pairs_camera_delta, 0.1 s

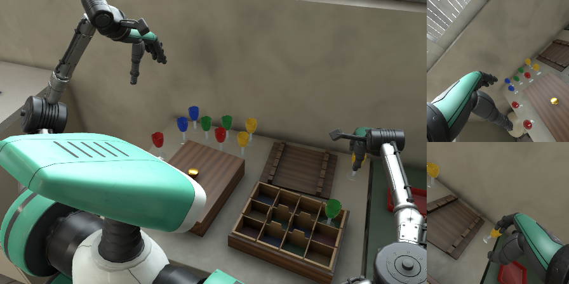R 399 42 1023, 4 65 76, 24 -75 62, 53, tips 15 12 124, 24 80 125, 6 81 126, -10 41 65, -22 40 59. L -170 -191 954, 3 74 67, -52 58 -62, 96, tips 15 12 123, 21 -106 124, 4 -106 125, -13 -107 122, -28 -104 102. Base. Camera 880, -4 -75 -66

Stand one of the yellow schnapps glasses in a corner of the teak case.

R: position x=+25 y=-25 z=+30 rotation rx=+1.9 ry=+7.9 rz=+4.5 thumb thumb_x=+0 thumb_y=+0 thumb_z=+0 index index_x=+0 index_y=-1 index_z=+0 ring ring_x=+0 ring_y=+0 ring_z=+0 little little_x=+1 little_y=-1 little_z=+1 | L: position x=+0 y=+0 z=+0 rotation rx=-0.1 ry=+0.0 rz=+0.0 | base forward=+0 left=+0 turn_left=+0.0
